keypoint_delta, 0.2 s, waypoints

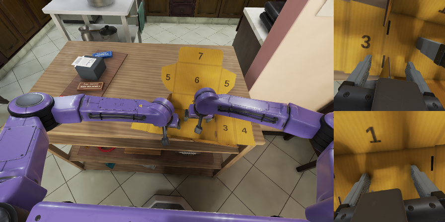R 142 616 386, 2 97 26, 100 0 -6, 92. L 12 600 342, 16 94 31, 98 -12 -17, 76. Base. Head 3 55. Camera 1454, 0 82 57, 100 0 0

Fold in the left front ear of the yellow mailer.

R501511499496500502505500503 L507527540476502531474481524 B500500500
